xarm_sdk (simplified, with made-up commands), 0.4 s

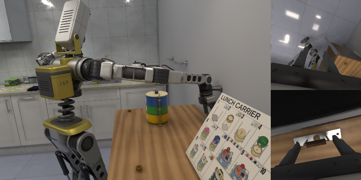R 464 -641 63, 13 -14 -98, -76 -65 -1, 92. L 310 280 279, 1 0 -100, 72 -70 0, 43. Base. Camera -595 -939 481, 77 60 -24, 60 -80 -6
right.set_servo_cartesian([464.2, -641.2, 62.8, -179.7, -10.8, -49.6])
right.set_gripper_position(713)
left.set_servo_cartesian([309.9, 280.2, 279.0, 179.7, -0.4, 46.0])
left.set_gripper_position(333)
base.move(0.0, 0.0, 0.0)

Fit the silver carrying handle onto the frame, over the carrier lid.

right.set_servo_cartesian([464.1, -641.1, 45.3, -179.7, -10.9, -49.7])
right.set_gripper_position(510)
